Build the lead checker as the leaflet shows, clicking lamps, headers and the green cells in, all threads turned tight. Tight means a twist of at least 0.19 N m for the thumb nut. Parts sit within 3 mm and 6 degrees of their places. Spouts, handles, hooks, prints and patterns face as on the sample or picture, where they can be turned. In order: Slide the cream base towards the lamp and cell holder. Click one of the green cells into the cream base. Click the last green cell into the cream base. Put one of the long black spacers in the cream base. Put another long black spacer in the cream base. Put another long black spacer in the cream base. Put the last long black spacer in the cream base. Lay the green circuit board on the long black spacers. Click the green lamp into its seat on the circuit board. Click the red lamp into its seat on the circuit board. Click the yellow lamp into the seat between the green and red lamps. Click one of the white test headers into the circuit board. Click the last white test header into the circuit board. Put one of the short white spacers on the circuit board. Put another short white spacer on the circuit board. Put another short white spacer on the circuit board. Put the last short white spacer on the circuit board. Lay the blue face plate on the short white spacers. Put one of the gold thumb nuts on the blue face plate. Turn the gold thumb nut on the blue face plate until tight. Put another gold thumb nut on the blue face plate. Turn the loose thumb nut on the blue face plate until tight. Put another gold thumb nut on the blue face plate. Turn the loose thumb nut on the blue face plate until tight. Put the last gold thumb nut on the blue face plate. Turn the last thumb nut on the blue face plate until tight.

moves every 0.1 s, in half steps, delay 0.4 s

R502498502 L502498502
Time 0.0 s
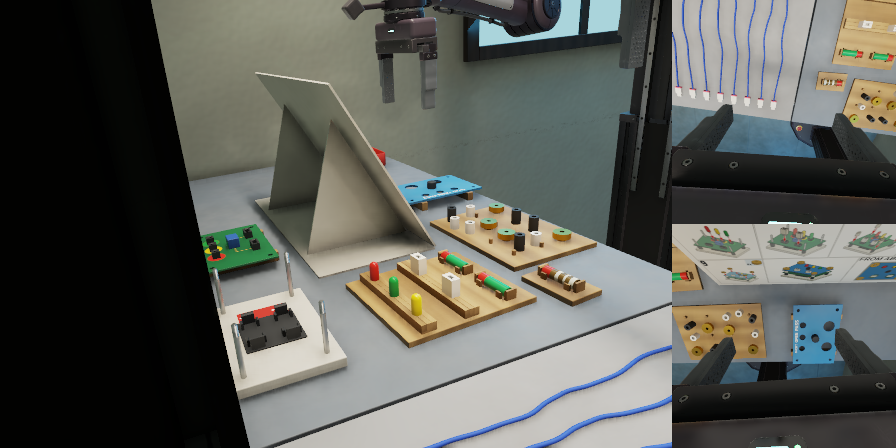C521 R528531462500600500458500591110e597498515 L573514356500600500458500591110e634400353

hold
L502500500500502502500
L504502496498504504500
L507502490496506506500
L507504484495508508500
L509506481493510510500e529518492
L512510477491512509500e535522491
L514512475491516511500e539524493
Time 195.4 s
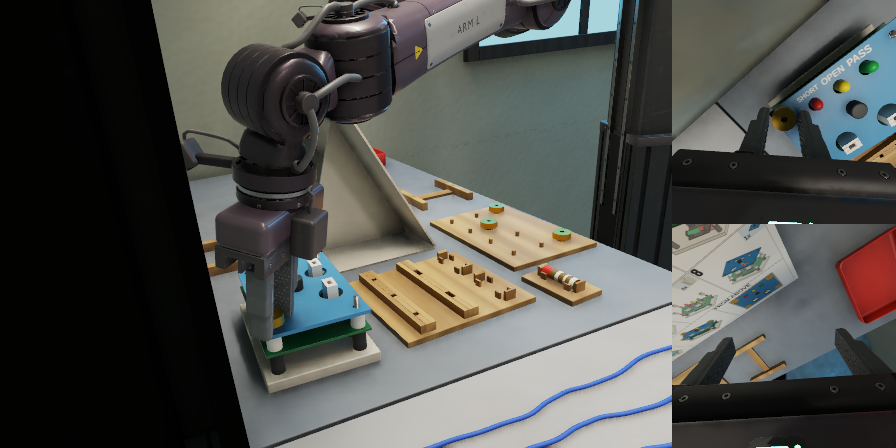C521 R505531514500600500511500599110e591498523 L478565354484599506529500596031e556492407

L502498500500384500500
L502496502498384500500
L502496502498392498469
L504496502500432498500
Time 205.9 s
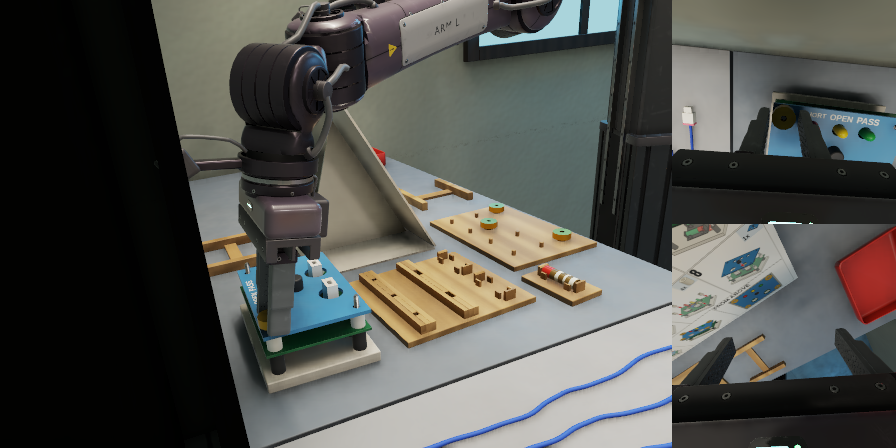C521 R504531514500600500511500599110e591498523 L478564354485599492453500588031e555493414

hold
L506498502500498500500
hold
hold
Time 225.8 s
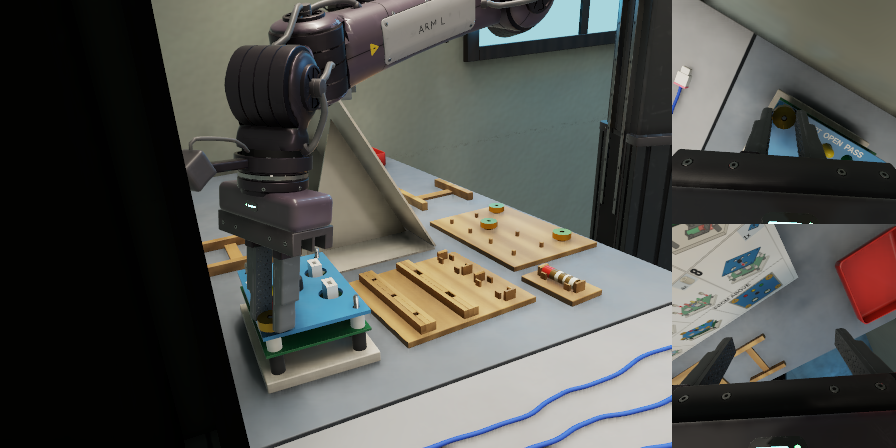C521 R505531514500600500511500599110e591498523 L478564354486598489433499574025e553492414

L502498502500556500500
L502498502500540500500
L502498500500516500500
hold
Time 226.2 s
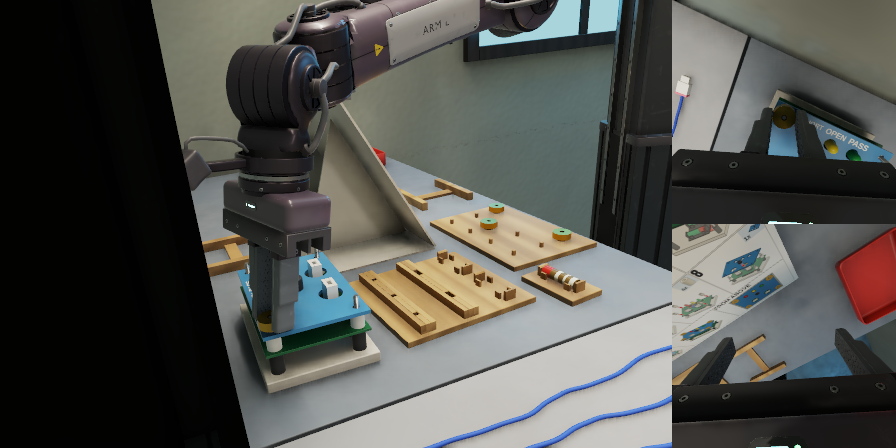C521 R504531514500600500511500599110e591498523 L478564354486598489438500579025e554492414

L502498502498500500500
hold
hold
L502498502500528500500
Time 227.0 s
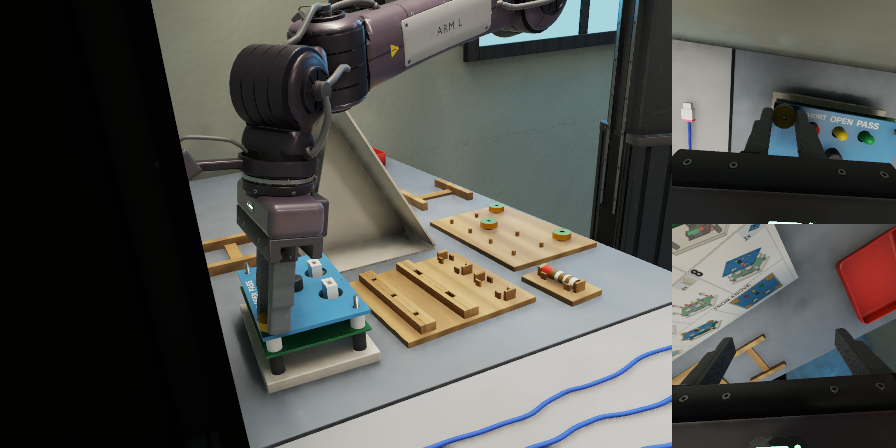C521 R504531514500600500511500599110e591498523 L479564354484599493462500592025e556493413

L502498502500530500500
L502498502500554500500
L502498502500542500500
hold
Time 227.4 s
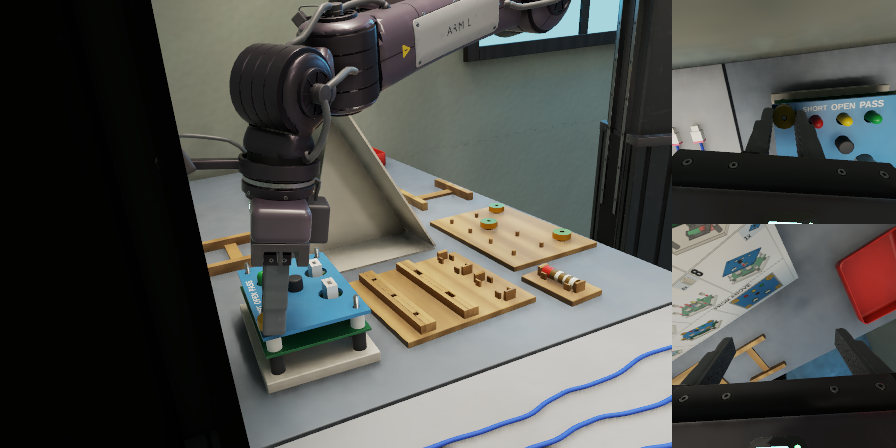C521 R504531514500600500511500599110e591498523 L479564354483599497484500599023e557493412

hold
hold
L502498504498502500510
L502498504498502500507
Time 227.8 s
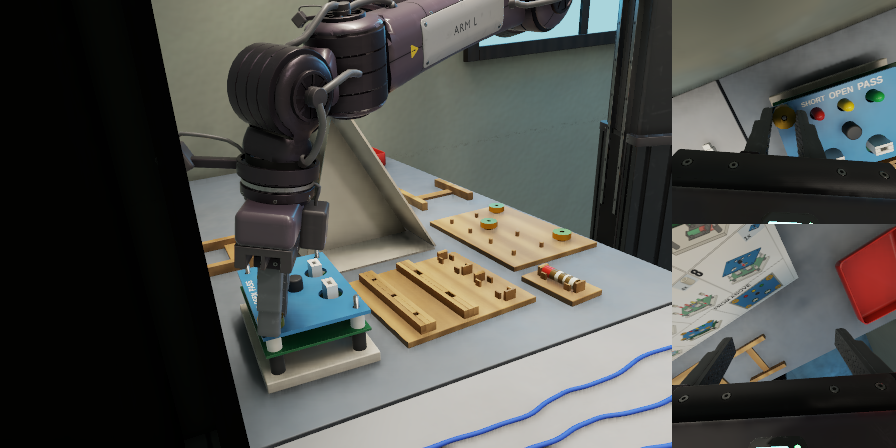C521 R504531514500600500511500599110e591498523 L478564354483599502509500600024e557493410

hold
L502496504500502502500
hold
hold
L504490500500502498505
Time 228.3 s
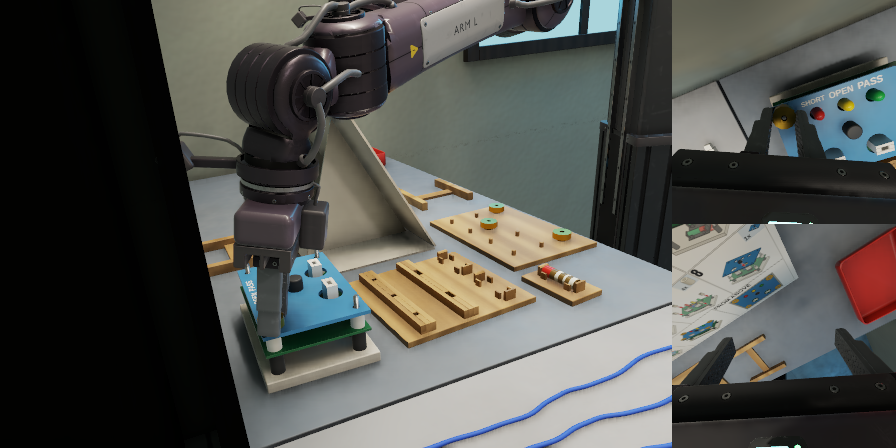C521 R504531514500600500511500599110e591498523 L478564354483599501509500600024e557493409

L504478500500504496500
L519472513497516488500
L548476536494534473500
L576484558491550465500
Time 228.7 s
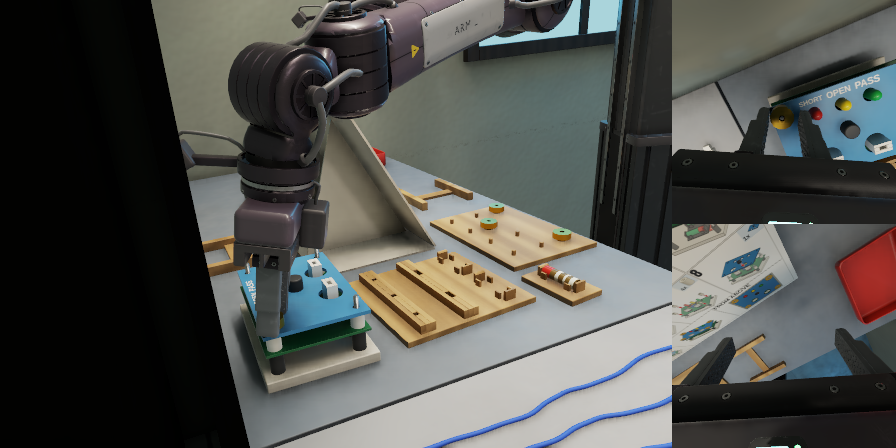C521 R504531514500600500511500599110e591498523 L478564354483598502510500599031e557493410

L597494573487556465500
L606502582486560471500
L606508584486562477500
L604512580485564481500
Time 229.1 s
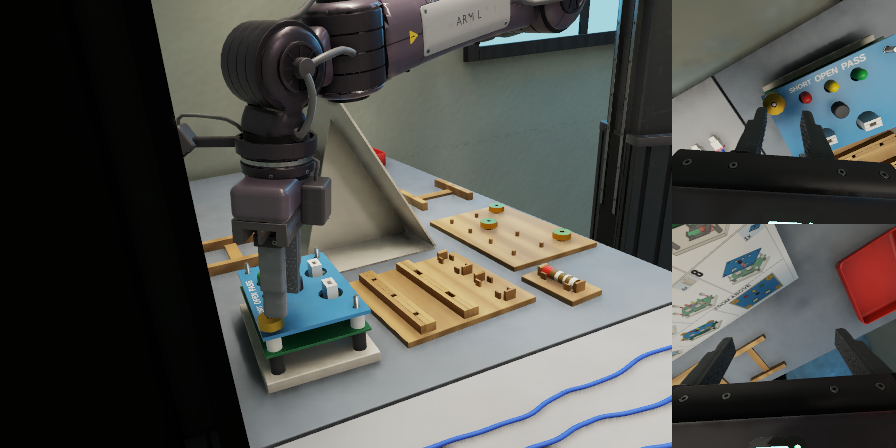C521 R504531514500600500511500599110e591498523 L483560358494600501524500597036e561494408

L603514578485568483500
L596514579485572489500
L592516583486576493500
L586518586488576495500
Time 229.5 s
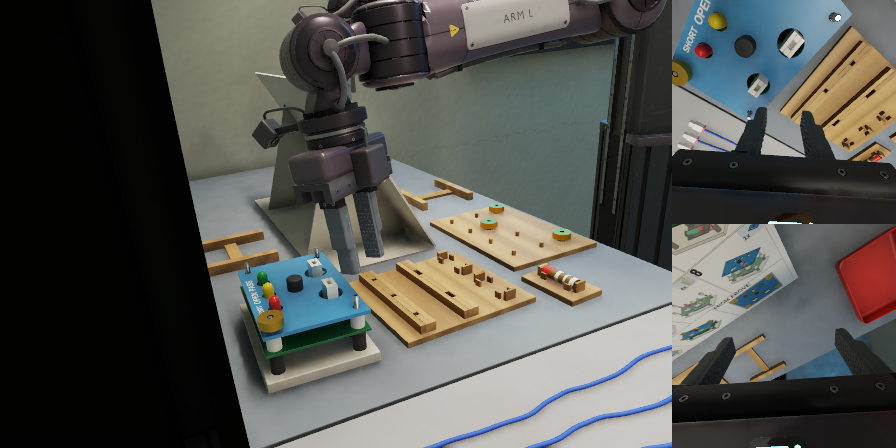C521 R505531514500600500511500599110e591498523 L505560374514598487564501577036e584498408

L578518590492574497500
L568516589496568498500
L554512580498556500500
L545508571500546500500
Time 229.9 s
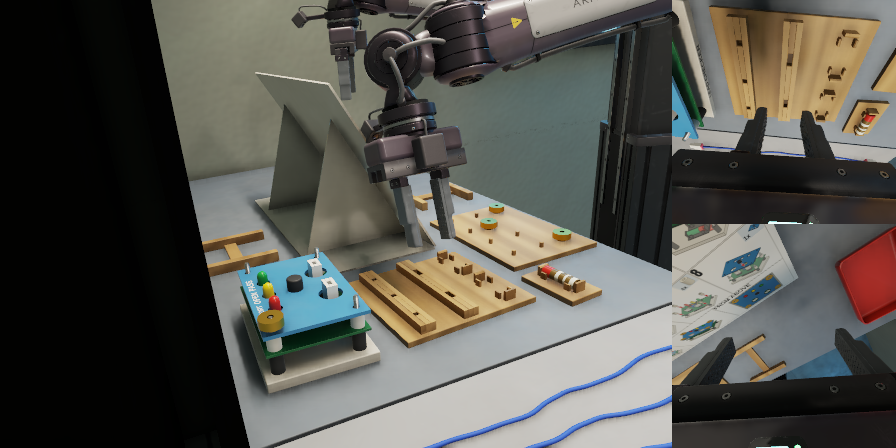C521 R505531514500600500511500599110e591498523 L526563392510594468595501532036e607490394

L541506571502542500500
L542504581504544498500e398500493
L541504591504546498500
L536502583504540498500
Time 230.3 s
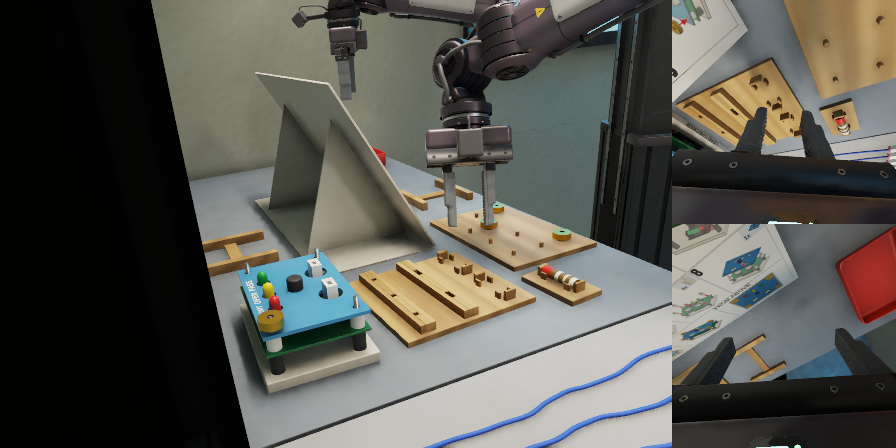C521 R504531514500600500511500599110e591498523 L541566410493592462598500482036e599477370

L527500566504528496500
L517498541504516496500
L509498517
L504500504
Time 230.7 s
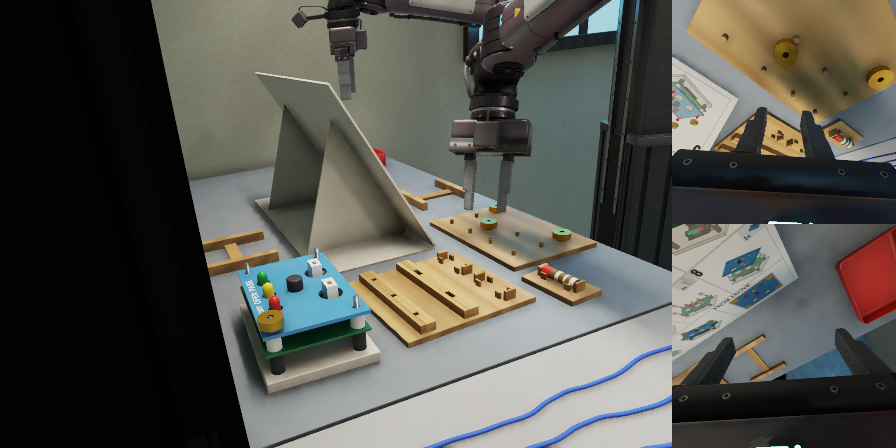C521 R504531514500600500511500599110e591498523 L551567428482593468587500450036e576476367

hold
hold
hold
L502500500
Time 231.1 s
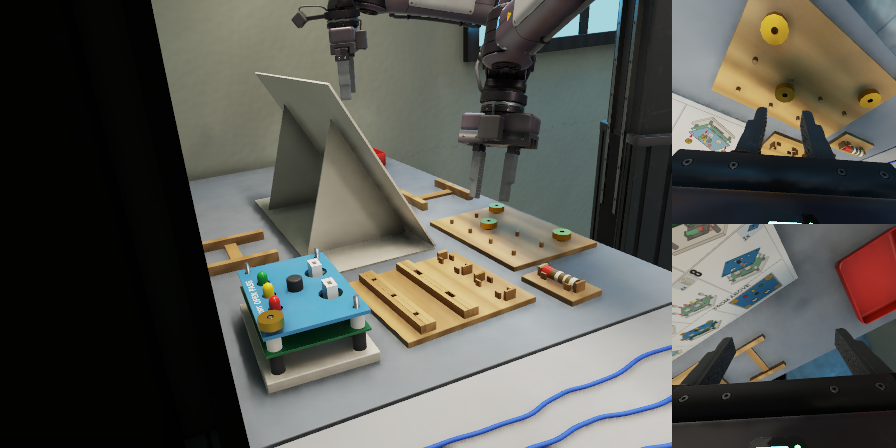C521 R505531514500600500511500599110e591498523 L555567437479594473578499438036e571479371

L502502500
hold
hold
L500502500
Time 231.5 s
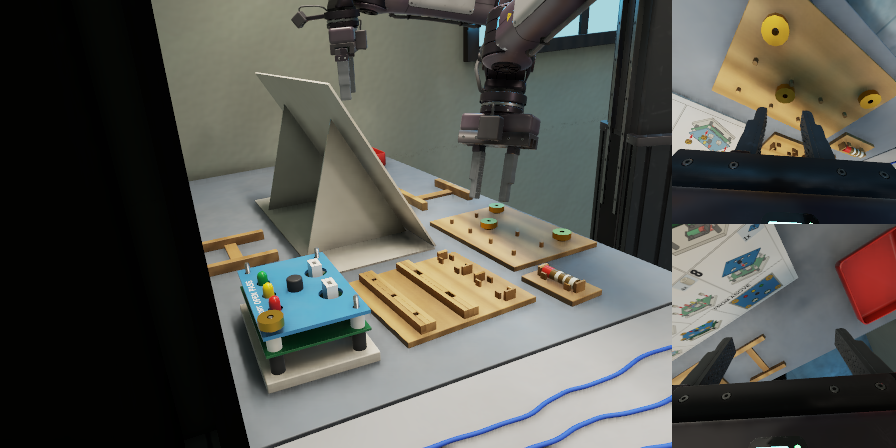C521 R504531514500600500511500599110e591498523 L555567437479594473579499438036e571479371

L502520500
L502538502500500502496
L502546502
L502542500
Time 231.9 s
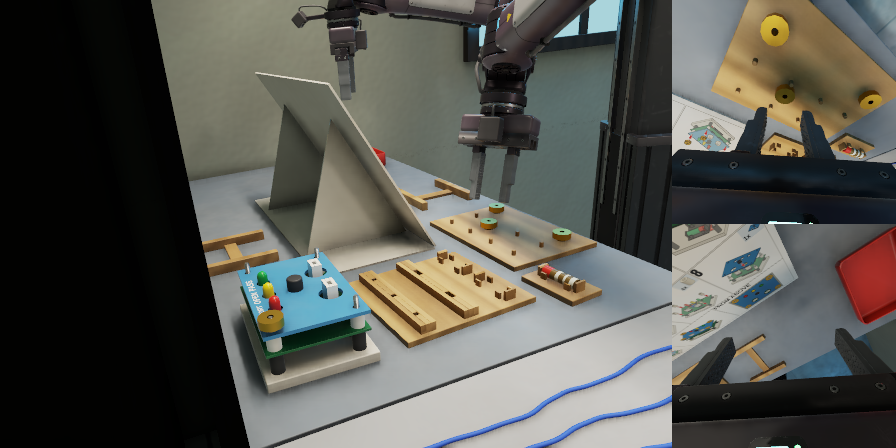C521 R504531514500600500511500599110e591498523 L555568437479594473579499438036e570479371

L502524500
hold
L504500500
L504500500502500500468
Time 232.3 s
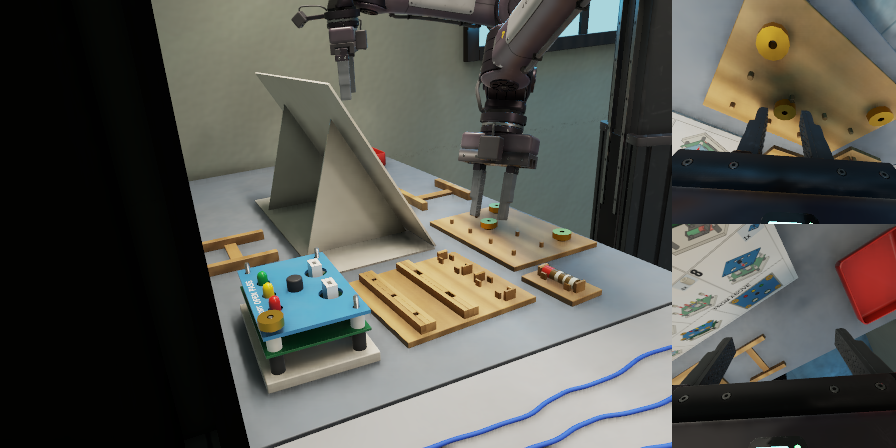C521 R504531514500600500511500599110e591498523 L555576437479594473579500438032e566480374

hold
hold
hold
hold
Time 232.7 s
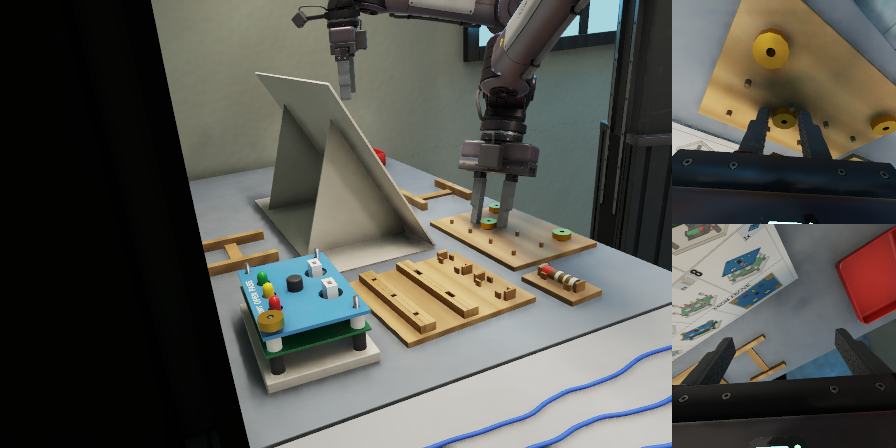C521 R505531514500600500511500599110e591498523 L555578437479594473579500438026e564480375

hold
L502478502
L502454502
L500446498500504498500
L495448492502510496500
L478458472506524494500
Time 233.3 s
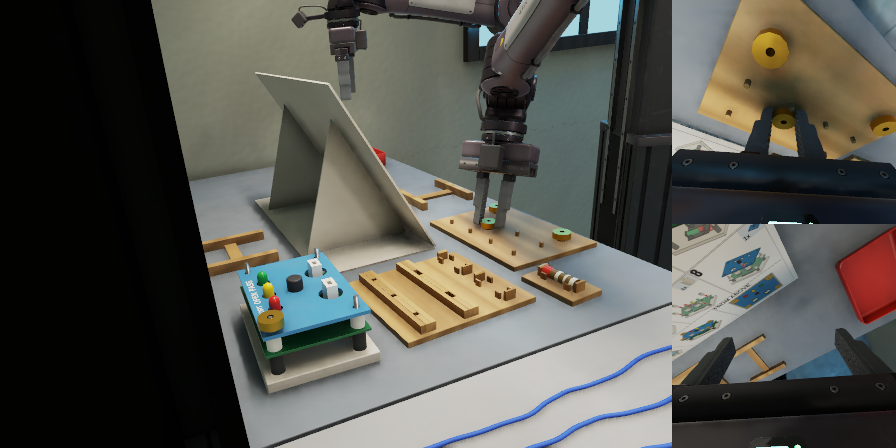C521 R504531514500600500511500599110e591498523 L555578437479594474579500438024e564480375

L458470449509538493500
L437480427507548492500
L426486416505552492500
L422488414504554494500
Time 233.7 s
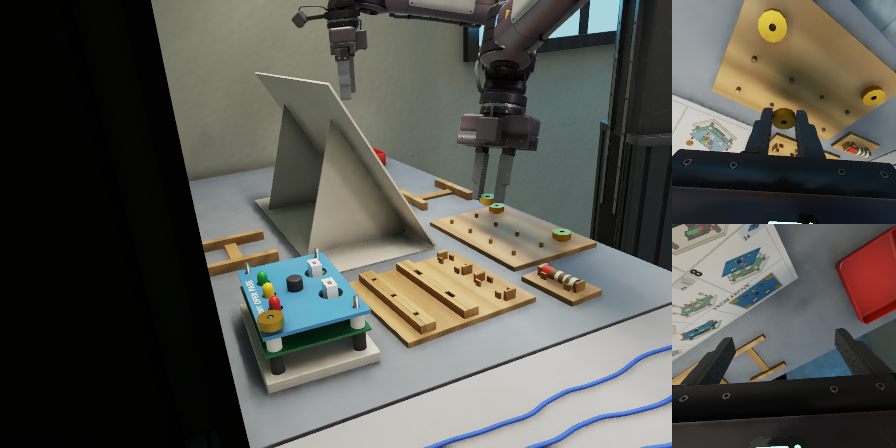C521 R505531514500600500511500599110e591498523 L553567436480595477575500434024e570477370

L420490416502556498500
L418490420500558500500
L413490423500560500500
L409490429500562498500
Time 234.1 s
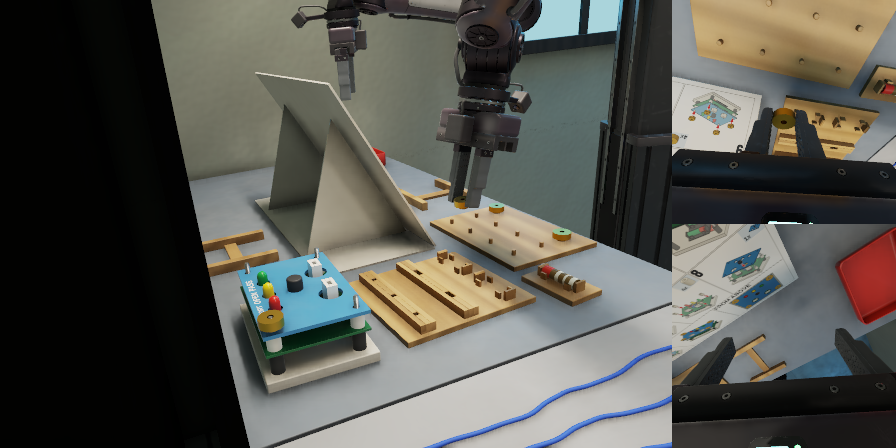C521 R504532514500600500511500599110e591498523 L538562419479597489546500411024e566460357

L405490433500564498500
L400490441500566500500
L397488448500566502500
L392488462502568504500
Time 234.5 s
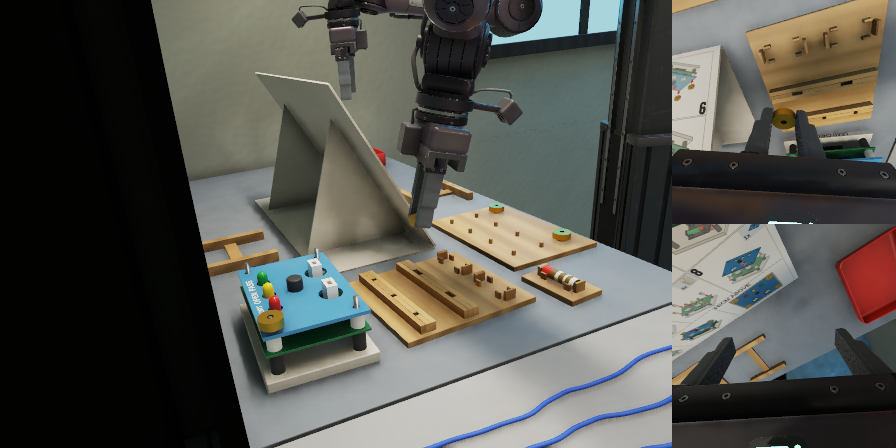C521 R505531514500600500511500599110e591498523 L519561401477597500502500400024e566444350

L390488474502568504500
L389494488506560506500
L394500498509552511500
L418506500509536511500
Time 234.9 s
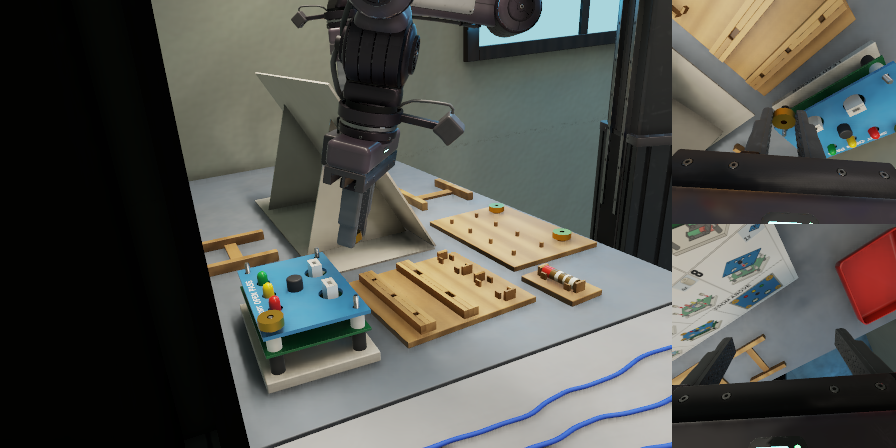C521 R504531514500600500511500599110e591498523 L496559388480597511454500411024e562443351

L448506498505518508500
L478502498504508506500
L496498500
hold
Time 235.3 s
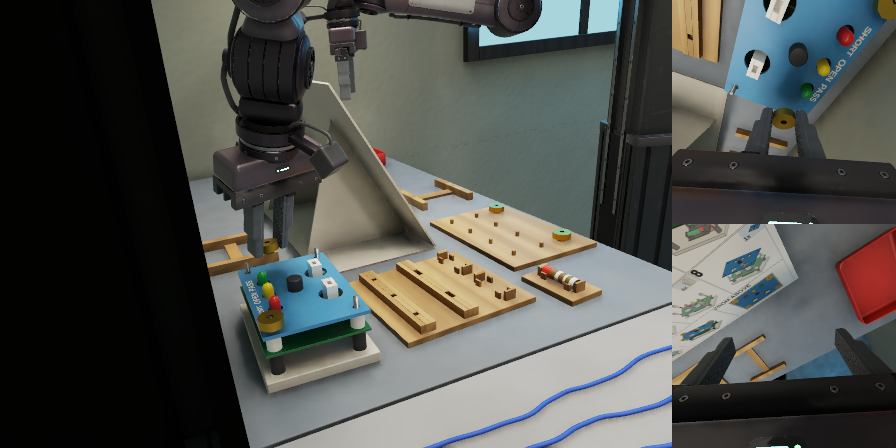C521 R504532514500600500511500599110e591498523 L472559386482595525421501439024e549450360

hold
L502498502498464500500
L502498502498428498500
L506498502500414500500
